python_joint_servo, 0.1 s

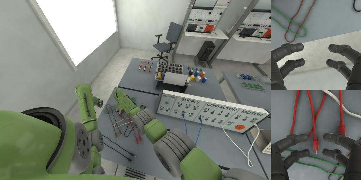R joints -48 56 -5 26 153 91 46, 469 237 865, 1 0 -100, -91 42 -1, 27, tips 18 -21 130, 18 21 131, -18 21 131, -18 -22 130. L joints 38 -33 85 54 49 -133 -4, 373 423 974, 0 0 -100, -97 26 0, 46, tips 18 31 130, 18 -31 131, -18 -31 131, -18 31 131. Torso joints 813. Base. Head 14 50. Camera 108 23 1655, 62 16 -77, 25 -97 0
right.servo_j([-0.843, 0.971, -0.095, 0.458, 2.667, 1.583, 0.807])
right.gripper.move(0.027)
right.move_thumb(0.018, -0.021, 0.130)
right.move_index(0.018, 0.021, 0.131)
right.move_middle(-0.018, 0.021, 0.131)
right.move_ring(-0.018, -0.022, 0.130)
left.servo_j([0.656, -0.582, 1.479, 0.938, 0.851, -2.315, -0.064])
left.gripper.move(0.046)
left.move_thumb(0.018, 0.031, 0.130)
left.move_index(0.018, -0.031, 0.131)
left.move_middle(-0.018, -0.031, 0.131)
left.move_ring(-0.018, 0.031, 0.131)
torso.move(0.813)
base.move(0.000, 0.000, 0.000)
head.move(0.252, 0.875)

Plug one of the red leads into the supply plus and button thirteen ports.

right.servo_j([-0.845, 0.867, 0.030, 0.576, 2.593, 1.766, 0.712])
right.gripper.move(0.045)
right.move_thumb(0.018, -0.031, 0.130)
right.move_index(0.018, 0.031, 0.131)
right.move_middle(-0.018, 0.031, 0.131)
right.move_ring(-0.018, -0.031, 0.130)
left.gripper.move(0.047)
left.move_ring(-0.018, 0.031, 0.130)
